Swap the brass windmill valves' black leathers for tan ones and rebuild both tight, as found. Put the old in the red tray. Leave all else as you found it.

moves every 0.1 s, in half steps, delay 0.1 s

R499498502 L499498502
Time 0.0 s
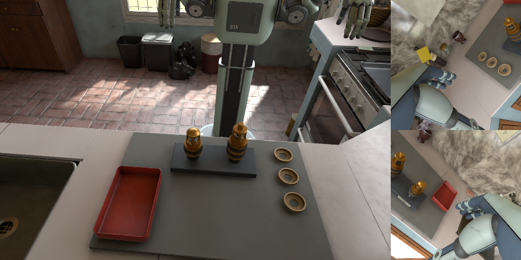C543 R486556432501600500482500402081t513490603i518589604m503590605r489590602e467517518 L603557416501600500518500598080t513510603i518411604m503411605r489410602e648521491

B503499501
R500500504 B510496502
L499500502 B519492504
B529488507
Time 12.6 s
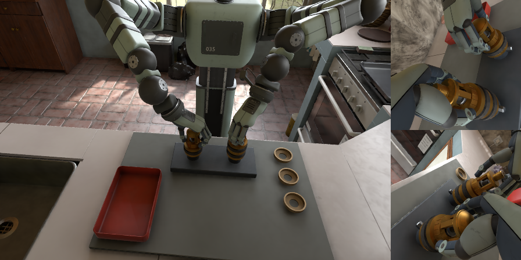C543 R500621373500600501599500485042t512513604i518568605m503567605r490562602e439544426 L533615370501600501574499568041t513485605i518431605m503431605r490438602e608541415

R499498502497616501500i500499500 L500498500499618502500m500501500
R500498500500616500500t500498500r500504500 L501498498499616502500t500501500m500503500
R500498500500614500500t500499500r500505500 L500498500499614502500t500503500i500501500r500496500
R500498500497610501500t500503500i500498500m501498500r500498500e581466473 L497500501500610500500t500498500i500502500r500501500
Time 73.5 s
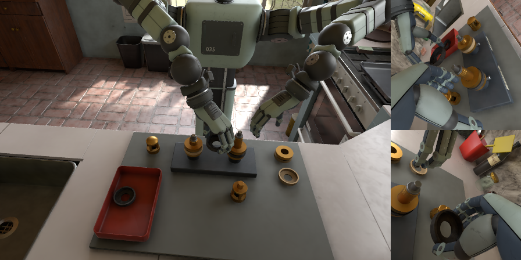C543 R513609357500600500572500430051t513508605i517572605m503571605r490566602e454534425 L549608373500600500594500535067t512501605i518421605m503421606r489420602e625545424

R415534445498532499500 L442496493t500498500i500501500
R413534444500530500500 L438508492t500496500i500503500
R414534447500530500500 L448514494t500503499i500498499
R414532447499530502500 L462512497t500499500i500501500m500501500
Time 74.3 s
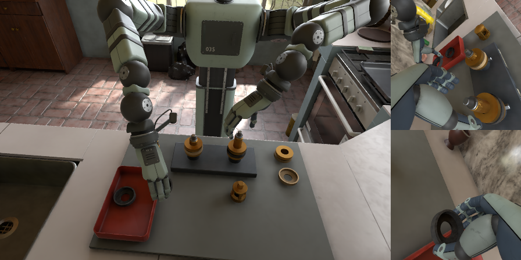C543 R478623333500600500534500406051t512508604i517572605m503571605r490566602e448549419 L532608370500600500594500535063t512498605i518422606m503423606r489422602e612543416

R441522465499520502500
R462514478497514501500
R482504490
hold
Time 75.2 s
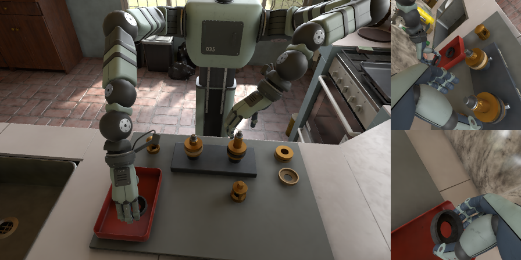C543 R464629324500600499518499402051t512508604i517572605m503571605r490566602e450557416 L532608370500600500594500535063t512499605i518422606m503423606r489422602e612543416

R498498504
L501500503
hold
hold
hold
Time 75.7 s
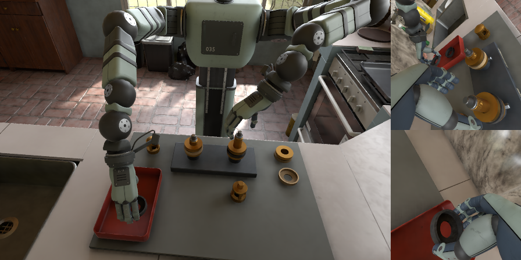C543 R464629324500600499518499402051t513508605i517572605m503571605r490566602e450557416 L532609370500600500594500535063t512499605i518422606m503423606r489422602e612543416

R501514503 L502508501
R501532503 L504520502
R500548504 L504538502
R500550504 L501550503
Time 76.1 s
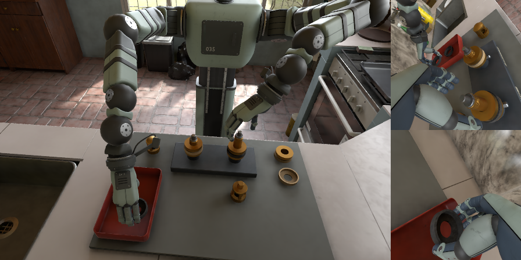C543 R464633324500600499518499402051t513508605i517572605m503571605r490566602e450559415 L533612370500600500594500535063t512499605i518422606m503423606r489422602e612544416

R501538503500500500500 L501556503
R501522503t500513499i500492500m500495499 L500554504t500499500i500501500m500501500r500501500e496532483
Rt500504500i500497500m500498500 L500542504t500496500i500504500m500505500r500504500e497530486
R500500504t500499500i500501500m500501500 L501528503t500493500i500508500m500508500r500508500
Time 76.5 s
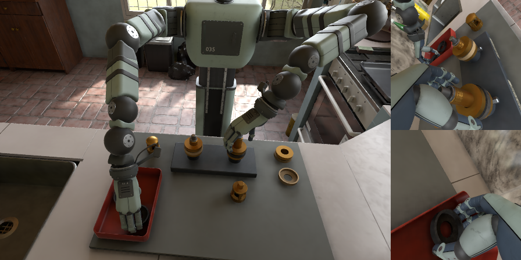C543 R464640324500600499518499402051t513508604i518572605m503571605r490566602e451564414 L533623370500600500594500535062t512498605i518423606m503423606r489422602e612549413

Rr500501500 L499512502t500491500i500509500m500505500r500509500
R498498504i500501500m500501500r500502500 L499504502t500497500i500499500m501500500r500504500
R500486504t500499500i500501500m500501500 Lt500497500r500504500
R500468504t500497500i500503500m500503500r500504500 Lt500499500i500501500m500501500r500503500
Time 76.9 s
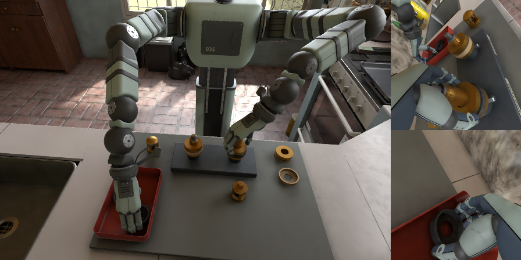C543 R464640324500600500518500402055t513506604i518574605m503573605r490567602e451565414 L533626370500600500594500535051t512492605i518427606m503428606r489430602e612551412

R503444503t500496500i500503500m500503500 Lt501492499i500507499m500504499r500502500
R504434506500498500500t500498500i500501500m500502500r500503500 L501494503t501486498i500511499m500506499
R514444512501494498500t500496500i500503500m500504500r500509500 L501482503t501484498i500510499m500506499r500501500
R526464522503490497500t500496500i500503500m500504500r500510500 L500462504t501484498i499512499m500508499r500502500
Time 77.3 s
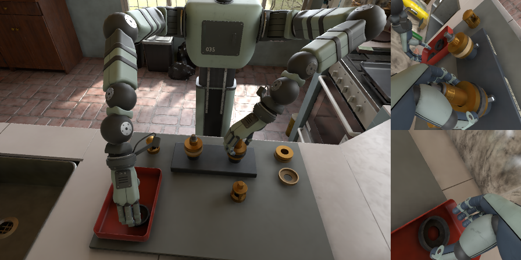C543 R465630324500600499519499402061t513503605i518577605m503576605r490571602e450558415 L533626370500600500594500535047t513489604i518429605m503429605r489433602e612551412

R547474537504482495500e490482509 L500438504t501484498m500509499r500504500
R566474549505476493500 L500420504
R580474557506472492500 L500410504i500512499
R586472560506470492500 L503412503
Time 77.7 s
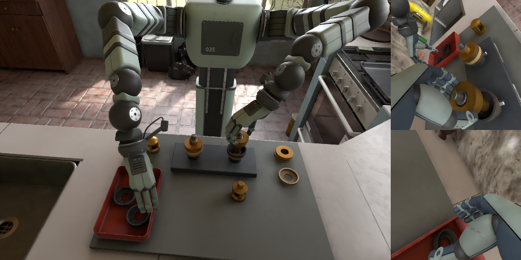C543 R476624332504600503532501405068t513499604i518579605m503579605r489580602e448552418 L533613370500600500594500535046t513489605i517429605m503430606r489436603e613546415

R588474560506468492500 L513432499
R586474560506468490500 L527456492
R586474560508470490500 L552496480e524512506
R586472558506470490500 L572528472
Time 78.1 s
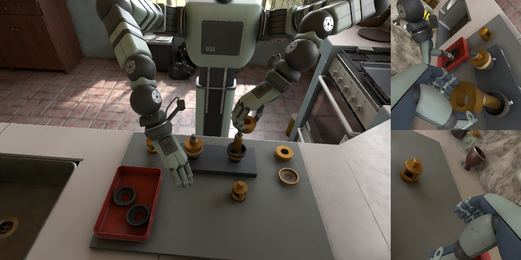C543 R494619344509599508553502415068t513499604i518579605m503579605r489580602e447546421 L537601369500600500594500535046t513489605i518430605m503430606r489436603e614540419

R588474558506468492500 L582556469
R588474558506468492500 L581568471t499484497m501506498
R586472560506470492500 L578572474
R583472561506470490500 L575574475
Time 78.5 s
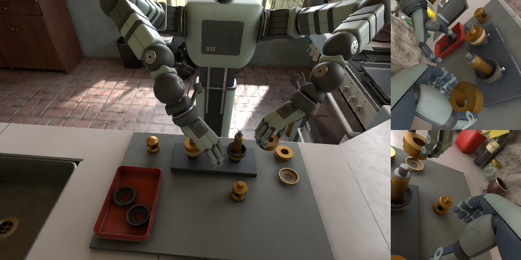C543 R512614356512598515571502429068t513499604i518579605m503579605r489580602e450542422 L554613362500600500594500535047t513489605i518430605m503430605r489436603e621546420

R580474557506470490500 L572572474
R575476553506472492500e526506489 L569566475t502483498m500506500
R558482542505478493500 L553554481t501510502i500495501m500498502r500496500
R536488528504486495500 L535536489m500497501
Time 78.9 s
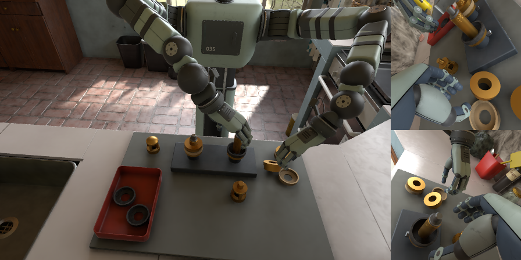C543 R529609367514597522584500445068t513499604i518579605m503579605r489580602e455541421 L569628356500600500594500535023t513474602i518440604m504436604r489436603e626554420

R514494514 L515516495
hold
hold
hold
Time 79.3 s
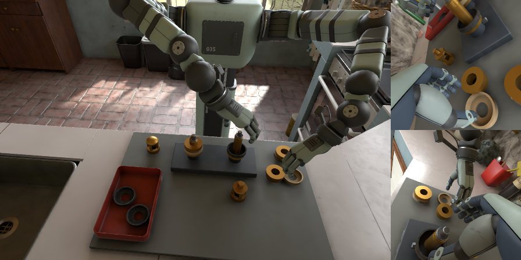C543 R532608370515596524586500449068t513499604i518579605m503579605r489580602e456541420 L572632355500600500594500535042t513488605i518433606m504433605r489433602e626556420

R499498502
R499502502 L497498503500498500500t500502500i500499500m500499501r500498500
R498514504 L492498503500490500500t500505500i500495500m500495501r500495500
R498530504 L482498506500482500500t500508500i500492500m500492500r500492500
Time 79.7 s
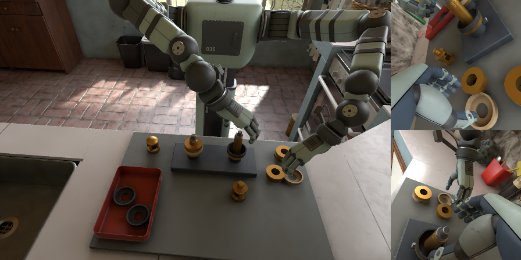C543 R532608370515596524586500449068t513499604i518579605m503579605r489580602e456541420 L572632355500600500593500536044t513489605i518433606m504432605r489432602e626556420

R498548504 L474500506500474500500t500510500i500490500m500491500r500491500
R498560504 L468502508500468500500
R497566503 L466502508500466500500
R498560504t500502500i500497500m500498500r500498500 L469502507500468500500
